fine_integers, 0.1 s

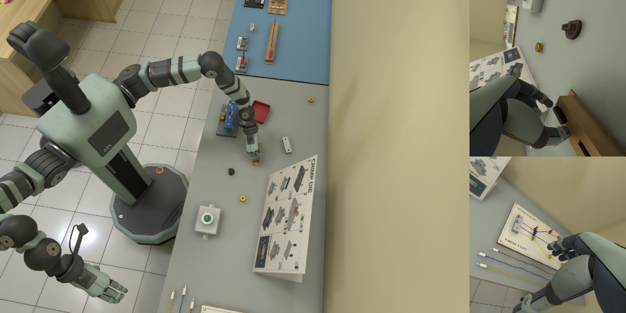R 479 -343 386, 0 0 -100, 100 0 0, 81, tips 13 -10 103, 18 89 104, 3 90 105, -11 90 102. L 532 358 50, 38 18 -91, -41 91 0, 22, tips 13 -15 105, 13 -63 105, 5 -37 63, -8 -34 56. Base. Camera 800 -204 1241, -26 37 -89, 83 55 -1
47888,-34268,38643,-22213,-22207,27,8060,1253,-1034,10329,1775,8898,10428,331,8962,10528,-1055,8989,10218,53182,35787,4970,-5628,26534,1308,2156,1279,-1542,10458,1279,-6258,10512,535,-3658,6288,-830,-3374,5589,0,0,0

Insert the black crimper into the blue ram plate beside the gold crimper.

47859,-34277,38654,-22215,-22208,21,8060,1251,-1033,10330,1776,8897,10428,329,8961,10529,-1056,8988,10219,53173,35760,4657,-5628,26530,1305,2166,1257,-1483,10455,1274,-6311,10519,532,-3737,6238,-832,-3405,5586,11,31,1
